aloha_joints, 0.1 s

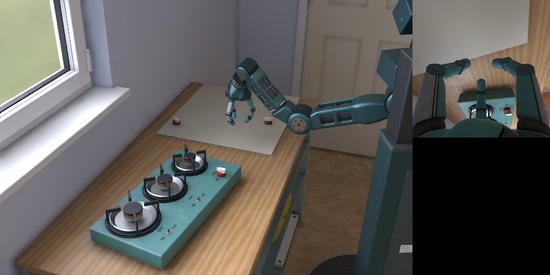R joints -69 62 74 -30 -105 -148, 335 514 129, -1 0 -100, -94 -35 0, 47, tips 0 -32 152, 28 16 152, -27 16 152. Torso joints 448. Base. Camera -1351 663 1004, 87 -1 -49, -2 -100 -1
[-1.200, 1.086, 1.297, -0.515, -1.838, -2.577, 0.32, 0.000, -0.032, 0.152, 0.028, 0.016, 0.152, -0.027, 0.016, 0.152, 0.448, 0.000, 0.000, 0.000]

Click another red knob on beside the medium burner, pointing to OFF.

[-1.111, 1.097, 1.290, -0.539, -1.855, -2.553, 0.32, 0.000, -0.032, 0.152, 0.028, 0.016, 0.152, -0.027, 0.016, 0.152, 0.448, 0.000, 0.000, 0.000]
